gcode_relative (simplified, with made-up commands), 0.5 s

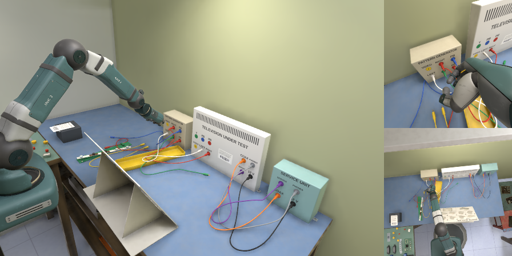R 699 200 174, 24 66 -71, 74 -60 -30, 3, tips 17 34 106, 18 61 108, 6 43 74. Base. Camera 16 -795 720, 63 65 -43, 73 -68 5

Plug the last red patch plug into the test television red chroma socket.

G91 G1 X-20.6 Y39.3 Z1.9 A-9.8 B-10.0 C15.4 S3.2
